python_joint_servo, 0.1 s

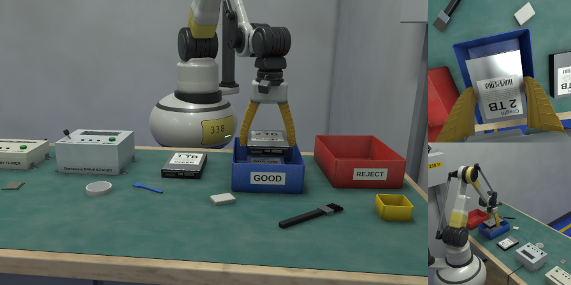R joints 17 35 143 0 90 27, 527 -148 946, -1 0 -100, -69 -72 0, 98. Torso joints 178. Camera 1197 -859 1249, -75 60 -29, 63 78 0
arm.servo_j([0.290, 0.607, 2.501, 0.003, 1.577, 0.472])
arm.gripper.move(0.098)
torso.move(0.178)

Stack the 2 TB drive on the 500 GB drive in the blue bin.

arm.servo_j([0.290, 0.664, 2.560, 0.003, 1.579, 0.472])
arm.gripper.move(0.084)
